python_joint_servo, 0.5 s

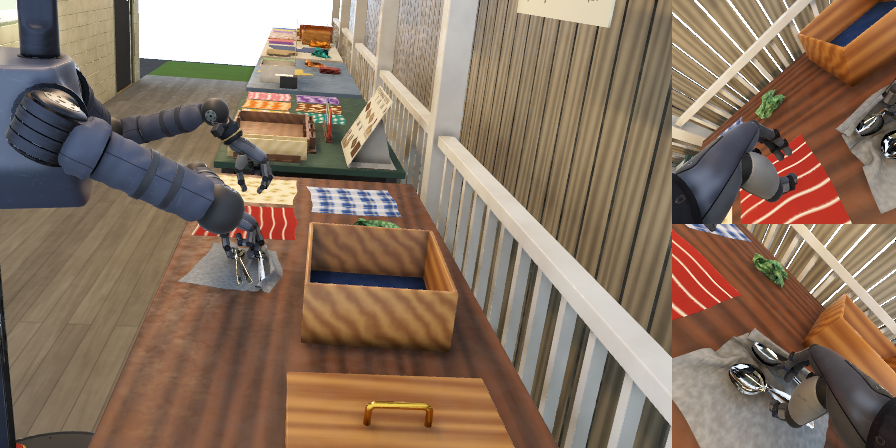R joints 62 0 -95 92 25 -93 99, 467 107 38, 1 0 -100, 100 -9 1, 33, tips 15 23 124, 24 70 125, 6 71 125, -10 40 66, -21 39 60. L joints 26 54 -20 110 53 -73 14, 536 313 140, 0 0 -100, -96 28 0, 25, tips 15 -27 124, 24 -67 125, 6 -67 125, -10 -40 66, -22 -39 60. Torso joints 694. Base. Camera 152 -1453 686, 32 89 -33, 95 -31 8
right.servo_j([1.086, 0.006, -1.653, 1.606, 0.432, -1.619, 1.731])
right.gripper.move(0.033)
right.move_thumb(0.015, 0.023, 0.124)
right.move_index(0.024, 0.070, 0.125)
right.move_middle(0.006, 0.071, 0.125)
right.move_ring(-0.010, 0.040, 0.066)
right.move_little(-0.021, 0.039, 0.060)
left.servo_j([0.447, 0.946, -0.356, 1.925, 0.930, -1.268, 0.242])
left.gripper.move(0.025)
left.move_thumb(0.015, -0.027, 0.124)
left.move_index(0.024, -0.067, 0.125)
left.move_middle(0.006, -0.067, 0.125)
left.move_ring(-0.010, -0.040, 0.066)
left.move_little(-0.022, -0.039, 0.060)
torso.move(0.694)
base.move(0.000, 0.000, 0.000)

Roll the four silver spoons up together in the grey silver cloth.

right.servo_j([1.078, 0.010, -1.697, 1.590, 0.413, -1.556, 1.733])
right.gripper.move(0.034)
right.move_thumb(0.015, 0.022, 0.125)
right.move_index(0.024, 0.071, 0.125)
right.move_middle(0.006, 0.071, 0.126)
right.move_little(-0.021, 0.039, 0.059)
left.servo_j([0.448, 0.947, -0.355, 1.926, 0.931, -1.270, 0.243])
left.move_little(-0.021, -0.039, 0.059)
torso.move(0.693)
